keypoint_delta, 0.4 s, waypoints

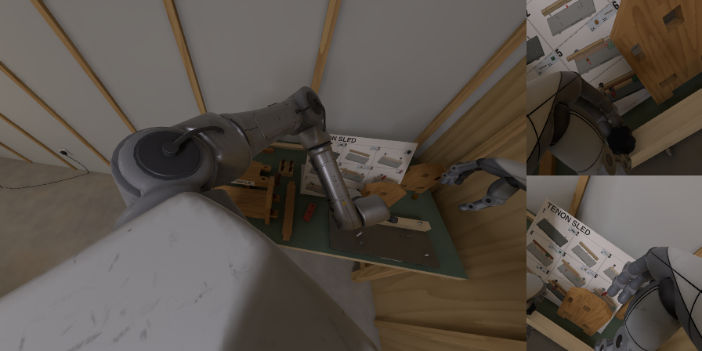R 478 378 223, -9 99 6, 9 -6 99, 55, tips 13 15 134, 25 87 135, 6 87 136, -12 87 131. L 337 668 320, 0 100 0, -16 0 -99, 33, tips 14 -26 134, 25 -75 135, 7 -74 135, -11 -43 71. Base. Head 50 54. Camera 1578, 0 81 59, 100 0 0

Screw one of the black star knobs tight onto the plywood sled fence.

R500500500500500495500500504t500500500i500500500m500500500r500500500 L500500500504500520497500480t503468489i498514496m499513495r500500497 B500500500
